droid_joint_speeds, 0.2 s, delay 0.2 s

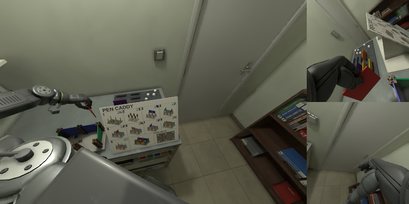R joints -22 134 45 93 111 -69 35, 525 -264 563, 0 0 -100, 100 0 0, 81, tips 13 -10 103, 18 89 104, 3 90 105, -11 90 102, -24 88 86. L joints 72 115 -98 103 138 -38 -72, 318 526 203, 9 -4 -99, -88 47 -10, 0, tips 14 -33 104, 18 -44 106, 3 -42 104, -11 -41 102, -23 -41 91. Torso joints 929. Base. Head 23 49. Camera 124 32 676, 61 26 -75, 39 -92 0

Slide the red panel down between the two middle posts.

[0.00, 0.00, 0.00, 0.00, 0.00, 0.00, 0.00, 0.00, 0.000, 0.000, 0.000, 0.000, 0.000, 0.000, 0.000, 0.000, 0.000, 0.000, 0.000, 0.000, 0.000, 0.000, 0.000, 0.08, 0.25, 0.01, -0.09, 0.02, -0.78, -0.66, 1.00, 0.000, 0.000, 0.000, 0.000, 0.000, 0.000, 0.000, 0.000, 0.000, 0.000, 0.000, 0.000, 0.000, 0.000, 0.000, 0.000, 0.000, 0.000, 0.00, 0.00, 0.00]
